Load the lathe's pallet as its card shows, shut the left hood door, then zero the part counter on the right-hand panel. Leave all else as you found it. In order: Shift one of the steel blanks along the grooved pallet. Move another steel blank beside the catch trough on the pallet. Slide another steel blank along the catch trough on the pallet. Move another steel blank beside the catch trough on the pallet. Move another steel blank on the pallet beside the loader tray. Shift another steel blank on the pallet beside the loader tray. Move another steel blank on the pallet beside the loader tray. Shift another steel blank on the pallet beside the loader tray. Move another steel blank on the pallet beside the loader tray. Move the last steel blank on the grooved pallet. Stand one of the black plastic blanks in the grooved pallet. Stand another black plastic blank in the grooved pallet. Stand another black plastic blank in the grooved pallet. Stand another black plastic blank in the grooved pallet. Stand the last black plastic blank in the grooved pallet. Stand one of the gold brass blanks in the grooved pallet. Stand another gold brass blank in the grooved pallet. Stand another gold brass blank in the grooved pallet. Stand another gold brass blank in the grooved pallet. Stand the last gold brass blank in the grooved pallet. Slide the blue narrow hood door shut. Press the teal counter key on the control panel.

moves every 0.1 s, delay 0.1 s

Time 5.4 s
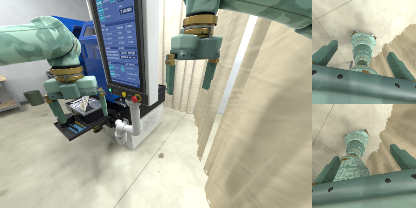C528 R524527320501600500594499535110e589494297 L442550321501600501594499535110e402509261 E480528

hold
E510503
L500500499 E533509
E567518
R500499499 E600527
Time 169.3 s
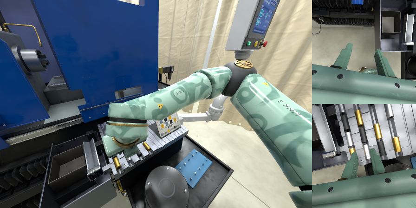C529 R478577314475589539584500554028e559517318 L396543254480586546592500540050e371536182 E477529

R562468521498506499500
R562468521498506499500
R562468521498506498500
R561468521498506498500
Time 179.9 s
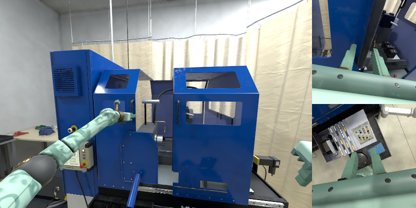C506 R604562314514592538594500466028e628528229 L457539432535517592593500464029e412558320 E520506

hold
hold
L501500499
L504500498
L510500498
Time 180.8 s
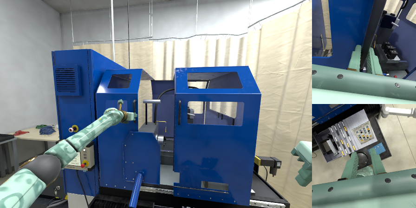C506 R604561314515591538594499466028e630528229 L465539431533517593594500467015e418558321 E520506

L569499488
L569499488e530499509
L566499489e530497507
L561499490
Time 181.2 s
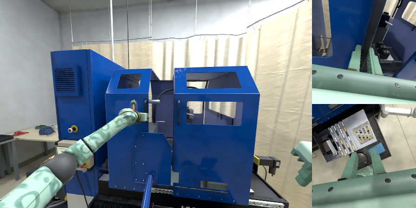C506 R604562314514591538594499466028e629528230 L487539429533517593594500466014e429559325 E520506

L556499490
L554499491
L553499491
L553499491
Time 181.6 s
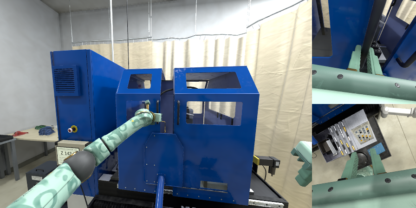C506 R604562314514591538594499466028e629528230 L509539426533517593594500466014e444558327 E520506

L550499491
L545498491
L536498493
L525498494
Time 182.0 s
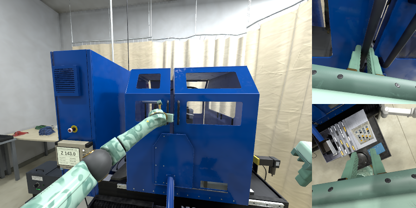C506 R604562314514591538594499466028e628528229 L522540424534517592594500465014e456556326 E520506

L514498496
L506498497
L505498497
hold
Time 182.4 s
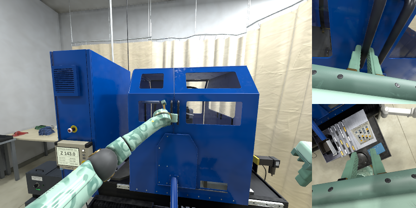C506 R604562314514592538594499466028e629528229 L526540424535518592594500465014e459555325 E520506

hold
hold
R505494498503502502500 L502498497501501500511
R511488498507505505496 L501498497
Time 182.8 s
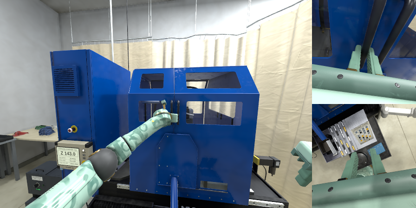C506 R604561314514591539594501465028e629528228 L526539423535517592593500464026e458556325 E520506

R519478496512508510500 L499499499
R525469495517511513497 L499499499
R529463495520514515500 L497499495e492499501
R531461495521514515497 L495498490e488502502
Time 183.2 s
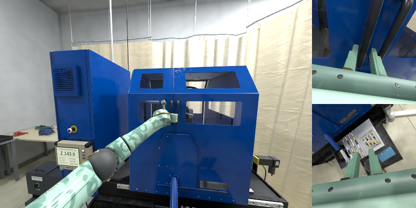C506 R614550313506582557585526454020e632533218 L525539423535517592593501464025e456556326 E520506

R532460495521514515500 L492496482e482507502
R532460495521514516497 L489497475499500499500
R533459494522515516500 L482500467498500500500
R533459494522515516496 L476504460497500501500
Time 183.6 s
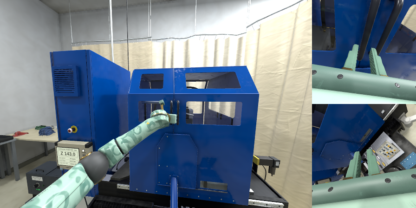C506 R628533311503562578565558451014e634539207 L520539413535518592593500464025e446561326 E520506

R533459494521514515500 L471510454496500502500e458516497
R533459493521514515500 L466514451495501502500e455515494
R535458493522515516500 L464518449494501502500e454514491
R534459493522514516497 L464518449493500502500e457509489
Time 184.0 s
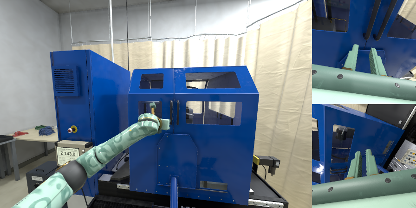C506 R642516308510537592539584462010e635542201 L507544392536524590593500463025e428567324 E520506

R535459492521514515500 L465518451493500503500
R535459492521515515495 L468516455494500503500
R535460492521515515500 L476513466495500502500
R532464492520513514500 L485508479496500501500
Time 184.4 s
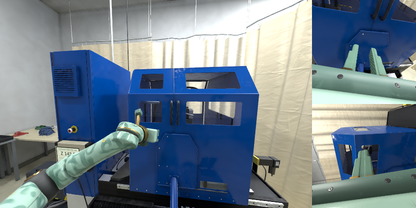C506 R658499305525512596512598485000e635542200 L495550374536531588593500463025e413569319 E520506

R525473494515510510500 L493504490
R516482497510507507500
R508491499
hold
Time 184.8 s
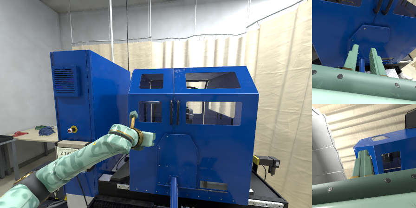C506 R665491303534500594500600500000e635542201 L493551371535533587593499463025e411569318 E520506

hold
hold
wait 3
R499500499
hold
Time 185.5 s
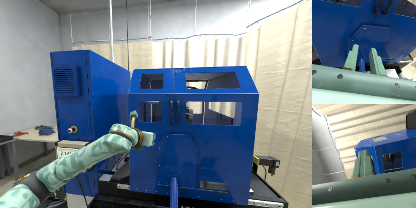C506 R665491303534500594500600500000e635542201 L493551371535534587593499463025e411569318 E520506

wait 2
E493499
E470499
E437498
E403498
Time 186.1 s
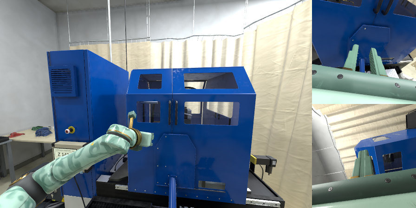C506 R660491313528500596500600500000e636542209 L484551370530534589595499468025e406569312 E517506

E377498
E363497
E364497
E381497
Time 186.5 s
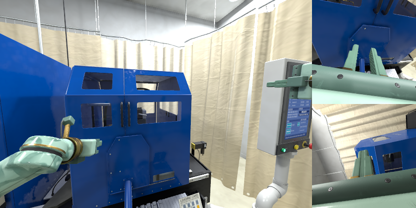C505 R586491386471500596500600500000e623542287 L408552338476534591597499526025e374569246 E483505

E412498
hold
hold
hold
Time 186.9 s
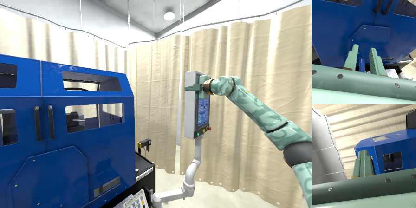C505 R536491404444500583500600500000e601542319 L380552306451534580585499552025e374570209 E467505

hold
hold
hold
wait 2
B501496500
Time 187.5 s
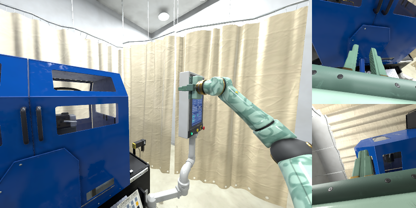C505 R534491405443500582500600500000e599542321 L379552304450534580584499554025e374570207 E466505

B502490500
B504483500
B505476500
B506470500
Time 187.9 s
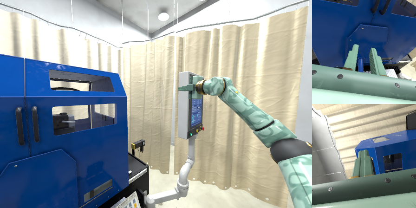C505 R534491405443500582500600500000e600542321 L379552304450534580584499554025e374570208 E466505

B507465501
B509459501
B510455500
B511450500
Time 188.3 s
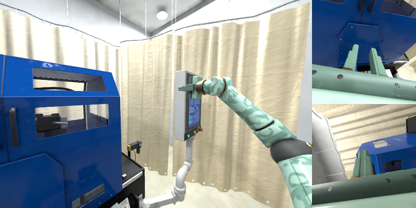C505 R534491405443500582500600500000e600542321 L379552305450534580584499554025e374570208 E466505

B511447501
B512444501
B512441500
B513439500
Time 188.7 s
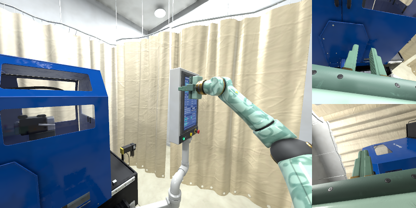C505 R534491405443500582500600500000e599542321 L379552304450534580584499554025e374570207 E466505

B513439501
B513440501
B513440500
B512441500
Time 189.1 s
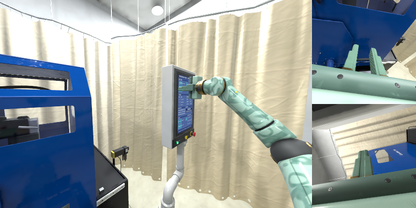C505 R534491405443500582500600500000e597542319 L379552304450534580584499554025e372570205 E466505

B512443501
B512446501
B511450500
B509455500
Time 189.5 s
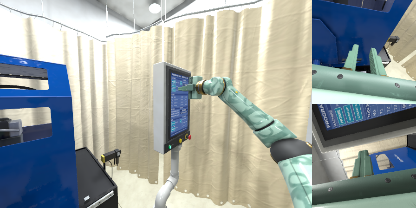C505 R534491405443500582500600500000e599542320 L379552304450534580584500554025e374570207 E466505

B508460501
B507465501
B506471500
B505477500
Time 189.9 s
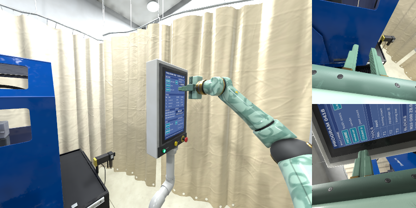C505 R534491405443500582500600500000e599542321 L379552304450534580584500554025e373570207 E466505

B504483500
L498500498 B502490500
hold
hold
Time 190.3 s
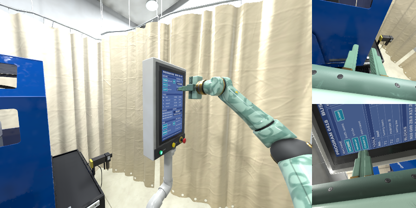C505 R534491405443500582500600500000e599542320 L379552304450534580584499554025e374570207 E466505

hold
hold
hold
hold
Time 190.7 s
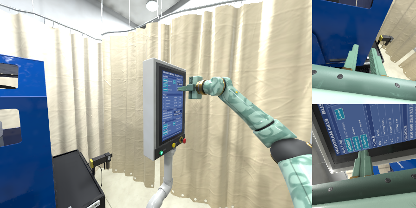C505 R534491405443500582500600500000e599542321 L379552304450534580584499554025e374570207 E466505

hold
hold
hold
hold
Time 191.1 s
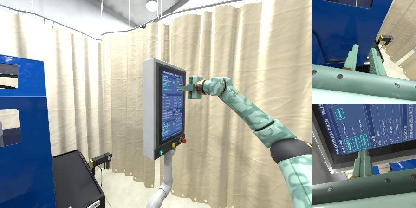C505 R534491405443500582500600500000e599542321 L379552304450534580584499554025e374570207 E466505

R496500505
R490499512
R482500521
R476500528
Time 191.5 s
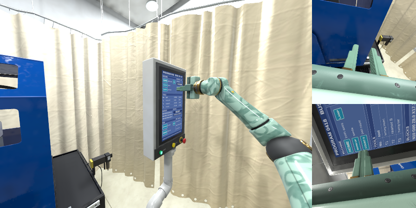C505 R530491410443500582500600500000e595541324 L379552304450534580584499554025e374570207 E466505

R474500530500499500500
R476500529
R481500525500500500500
R485499520
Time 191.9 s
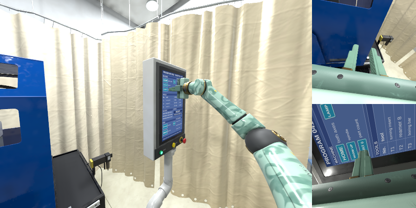C505 R519492423442501582501600500000e583537330 L379552304450534580584499554025e374570207 E466505

R490499515
R493499511
R496499507
R497499504
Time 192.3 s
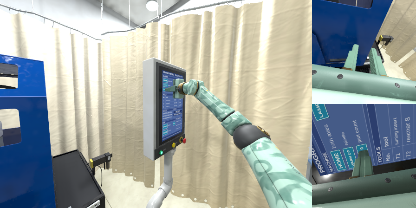C505 R516492427442501582501600500000e577535332 L379552304450534580584499554025e374570207 E466505

hold
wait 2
R499500501
R502500498
R505500492500500500510
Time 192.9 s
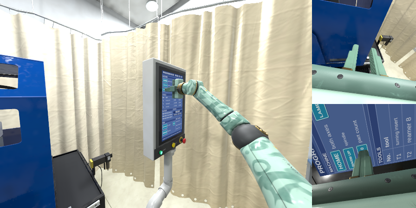C505 R516491427442501582501600500000e577535332 L379552304450534580584499554025e374570207 E466505

R512499481500500500507
R520498471500500500512
R525499465
R526499463500500500509
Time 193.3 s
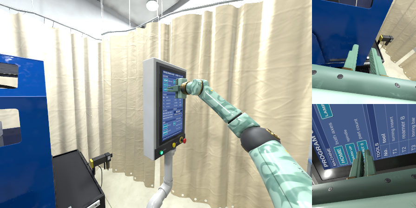C505 R522491418443500582501600500015e588539328 L379552304450534580584499554025e374570207 E466505

R524500465
R521500469499500500504
R515500477
R510500485
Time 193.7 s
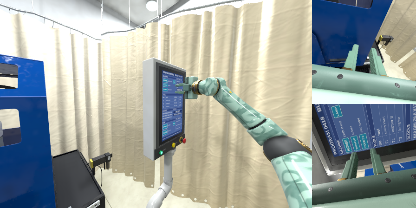C505 R531491405443501582500600500028e599542322 L379552304450534580584499554025e374570207 E466505

R505500492
hold
hold
hold
hold
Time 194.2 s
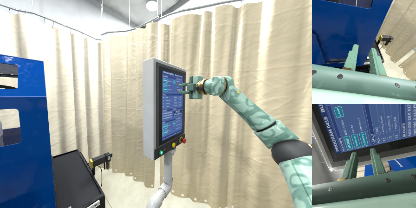C505 R533491402443501582501600499028e600543321 L379552304450534580584499554025e374570207 E466505

hold
R500499500
hold
hold
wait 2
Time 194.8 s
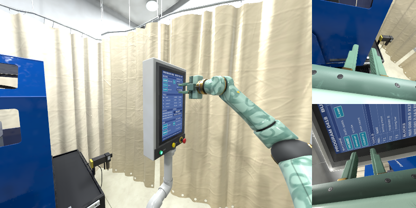C505 R533491402443501582501600499028e600543321 L379552304450534580584499554025e374570207 E466505

hold
hold
hold
hold
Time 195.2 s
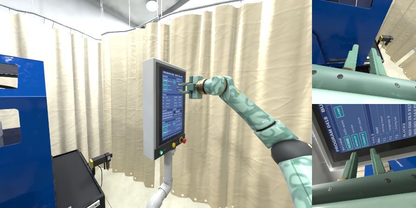C505 R533491402443501582501600499028e600543321 L379552304450534580584499554025e374570207 E466505

hold
